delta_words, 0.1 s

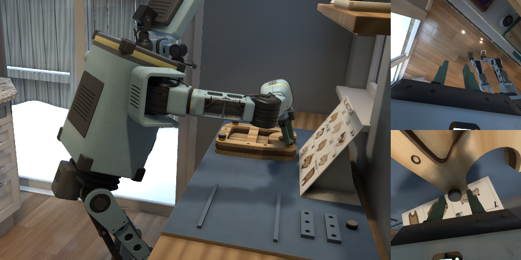R 408 541 1507, 32 93 -17, 49 0 87, 50. L -67 482 1944, 0 100 0, 14 0 -99, 35. Base. Camera 638, 2 33 94, 100 -5 0

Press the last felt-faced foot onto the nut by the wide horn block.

R up 7 near 1 tipaway 0 L right 1 B500500500
